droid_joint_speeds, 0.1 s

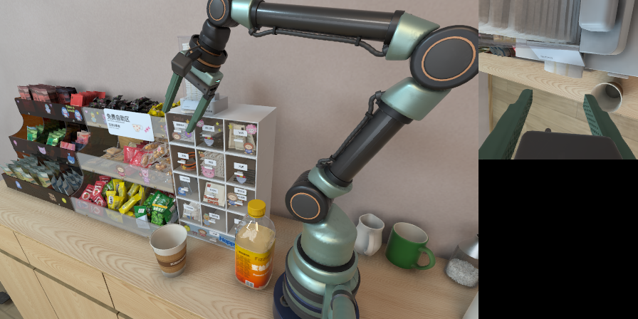R joints 8 -33 116 63 83, 342 -51 1244, 55 -8 -83, -83 1 -56, 59. Camera 16 375 1389, 35 -83 -43, -92 -39 0

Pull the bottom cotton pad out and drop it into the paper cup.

[0.11, 0.03, -0.02, -0.01, -0.09, 0.26]
